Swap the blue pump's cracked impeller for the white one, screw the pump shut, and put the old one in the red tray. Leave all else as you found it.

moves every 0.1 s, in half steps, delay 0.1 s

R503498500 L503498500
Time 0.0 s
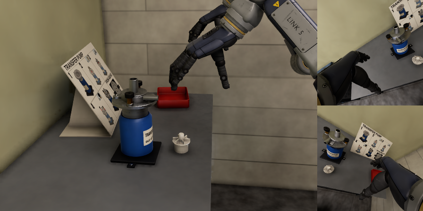C522 R540556527494600497407495536096t515488623i521606624m504606625r487607622l472604602e614564498 L521559432496600506600504494096t515512623i521394624m504394625r487393622l472396602e579556372

Lm500502500
Li498500500m500519499r500511501l500502501
Li496500500m500544485r500542494l502524507
Li495500500m502554462r502563467l506554496
Lm502539457r503549448l507560468
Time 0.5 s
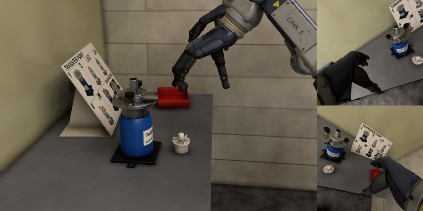C522 R540556527494600497407495535096t515488623i521606624m504606625r487607622l472604602e614564498 L521559432497600506600504494080t515512623i517394624m504440608r488439612l474425609e579556372

Li498500500m502516470l505537455
Ll501510466
Lm500501494l500500486
Lm500500496r500500498l500498495
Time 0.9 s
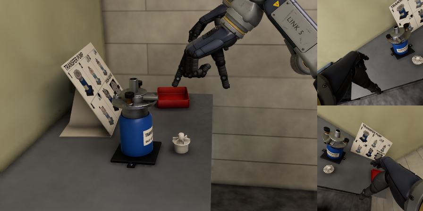C522 R540556527494600497407495535096t515488623i521606624m504606625r487607622l472604602e614564498 L521559432497600506600504494072t515512623i515395624m506456577r490460570l478462563e579556372

Rm500498500 Lm500500497r500499496l500499497
Ri498500500m500481499r500489501l500498501
Ri496500500m500456485r500458494l502476507 Lr500500498
Ri495500500m502446462r502437467l506446496
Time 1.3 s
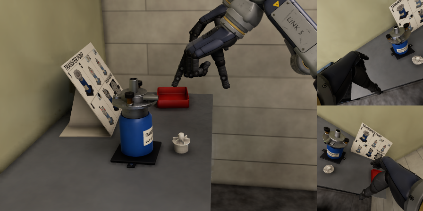C522 R540556527494600497407495536091t515488623i519605624m504582622r487588622l472597606e614564498 L521559432497600506600504494072t515512623i515394624m506456574r490460567l478461560e579556372

Rm502460457r503451448l507440468
Ri498500500m502484470l505463455
Rl501490466
Rm500499494
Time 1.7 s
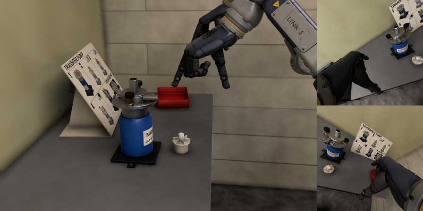C522 R540556527494600498407495536072t515488623i515605624m506544579r490540571l479538566e614564498 L521559432497600506600504494072t515512623i515394624m506456574r490460567l478461560e579556372

Rm500500496r500500498l500502495
Rr500501496l501501497 B502500505
B506499516
R501500501r500500498l500500499 B512498532
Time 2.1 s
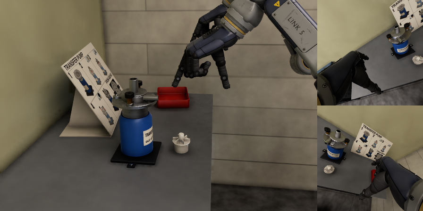C522 R538556525494600497406495534072t515488623i515606624m506544575r490540567l479539560e612564498 L521559430496600506600504496072t515512623i515394624m506456574r490460567l478461560e580556372

Rr500500499 L500500503 B517497547
B522496558
B525496565
B526496568
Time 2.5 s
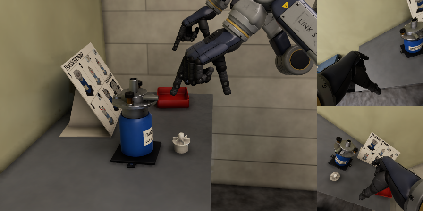C522 R520556512495600496402495517072t515488623i515606624m506544575r490540566l479539560e598564498 L520559415495600505599504513072t515512623i515394624m506456574r490460567l478461560e588556367

B525496567
B523497562
B519497552
B514498540
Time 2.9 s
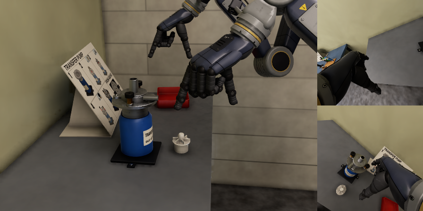C522 R503556493496600496400496499072t515488623i515606624m506544575r490540566l479539560e583564494 L521559398495600505595504531072t515512623i515394624m506456574r490460567l478461560e597556364

B509498525
hold
hold
hold
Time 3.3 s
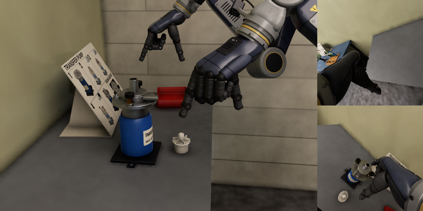C522 R500556488496600495400496494072t515488623i515606624m506544575r490540566l479539560e579564492 L522559394494600504593504536072t515512623i515394624m506456574r490460567l478461560e600556364

hold
hold
hold
hold
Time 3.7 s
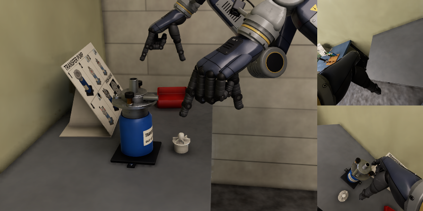C522 R500556488496600495400495494072t515488623i515606624m506544575r490540566l479539560e579564492 L522559394494600504593504535072t515512623i515394624m506456574r490460567l478461560e599556364

hold
R502498504t500501500i500499500 L502496504t500499500i500501500
R493502513500496500500t500509502i500492502 L493492516500508500500t500491502i500509502
R485506525501490499500t500512501i500488501 L483486530499516499500t500488501i500512501
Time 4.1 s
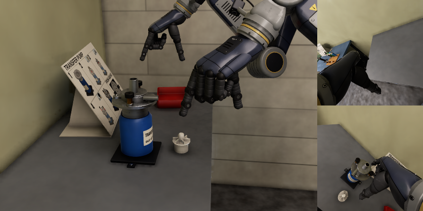C522 R500556489496600495400495494070t515489623i515604624m506544575r490540566l479539560e579564493 L522558395494600504594504535070t515511623i515396624m506456574r490460567l478461560e599556363

R473510540501484499500t500514501i500485501 L468486552497524500500t500486501i500515501
R462514552501478499500t500511500i500488500 L457490569497532500500t500489500i500512500
R457522561503474500500t500511500i500488500 L454492578497536500500t500489500i500512500
R457530564504472498500t500505500i500495500 L453496579499536501500t500490500i500505500e428474504
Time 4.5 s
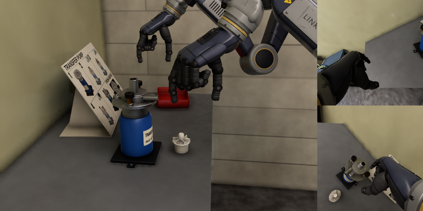C522 R493559498498600497402497480045t515505625i515587625m506544575r490540566l479539560e574562496 L514556407496600503599503515045t515495625i515414625m506456574r490460567l478461560e587552362

R461540556504472498500t500504500i500496500 L452500581500536500500t500496500i500504500e432474508
R466548548503474500500t500503500 L453502579499536499500t500497500
R480552533503478500500t500503500 L453504579499536501500t500492499i500511499m500500499r500500498l501500499
R493550516503484500500t500499500 L453506579499536501500t500499500i500501500m500501500r500500499l501500500
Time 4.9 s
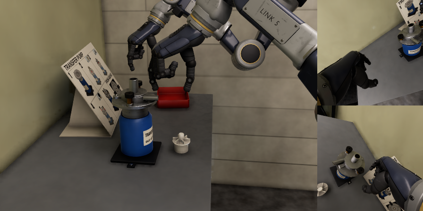C522 R484569509500600499408500460037t515511625i515581625m506544575r490540566l479539560e568560503 L503557424498600503599502487035t515488625i515420625m506456574r490460567l478461560e571547364

R500538506500492500500t500509499i500489499m500500498r500500499l500500499 L451508578499536501500t500501500m500501500
R501528501t500502500i500499500m500500499r500500499l501500500 L451512578499536501500m500500501
R503514500t500510499i500492499m500500499l500500499 L453518576500538500500e446480534
Rt500497500i500505500m500500501r500500501l500499500 L454522575500538500500e450480535
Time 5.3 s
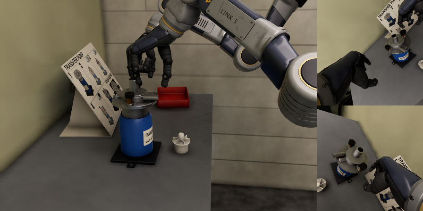C522 R483577510500600500411500455028t515516624i515576625m506544573r490540566l479539559e570562505 L490560444499600502590501456034t515487624i515420625m506457575r490460566l479461560e554541372

Rt500497500 L454532572499536501500e455486542
Rl500500501 L458540568499536501500
L468550552499532501500
L480556533499528501500
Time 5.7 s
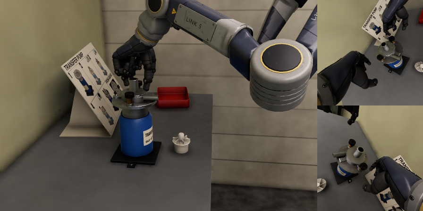C522 R483577510500600500411500455033t515514624i515580625m506544574r490540567l478539560e570562505 L481568458500600500575500434034t515487624i515420625m506457575r490460566l479461560e546540381

L492550514499516501500
L500538503
L503522500501500501500
Rr500500499
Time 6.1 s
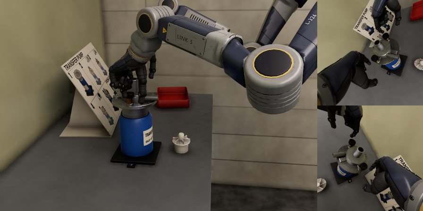C522 R484577510500600500411500455033t515514624i515580625m506544574r490540567l478539560e570562505 L479577460500600500570500429034t515487624i515420625m506457575r490460566l479461560e547542383

L503500500500500500500
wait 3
R504498501 L503496500
hold
hold
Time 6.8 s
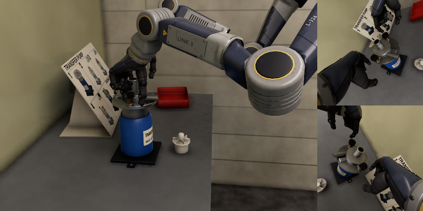C522 R484577510500600500411500455033t515513624i515580625m506544574r490540566l478539560e570562505 L479577460500600500570500429034t515487624i515420625m506457575r490460566l479461560e547543383

L504498501
hold
L503500500
R503500494 L507502501
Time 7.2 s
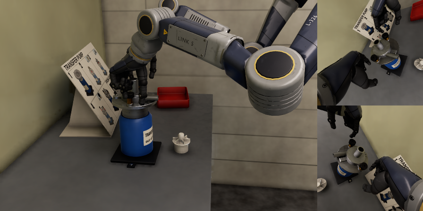C522 R484577511500600500411500455033t515513624i515580625m506544574r490540566l478539560e570562505 L480577460500600500570500429034t515487624i515420625m506457575r490460566l479461560e547543383

R505504480 L516506507
R512504470 L523506516
R520500470 L523502525
R529498469 L524500533i500499500e492496512
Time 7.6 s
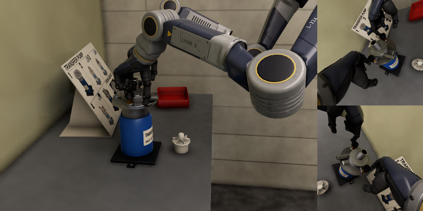C522 R485578506500600500410500456036t515513624i513584625m506544574r490540566l478539560e573564504 L483578462499600500571500429032t515487624i514423625m506457575r490460566l479461560e548544384

R537500466 L525500546i501496500
R542500476i504489501 L521500553i501491501
R538500495i502487501 L510502548i501485501
R524500506i501492500 L492502531i500486501
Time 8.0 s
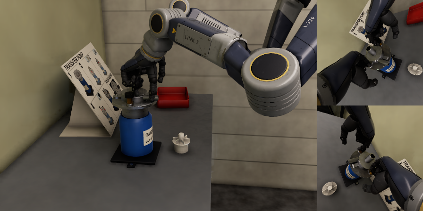C522 R493577500500600500410500456033t515513624i516579626m506544574r490540566l478539560e579567503 L486578470499600500570501429034t515487624i515420625m506457575r490460566l479461560e546544388

R510502512i499500500 L483500512i500497500
R499500518i499503500 L481498491i500502500
R488498524e482490499 L482496475i500504500
R480498528 L485496467
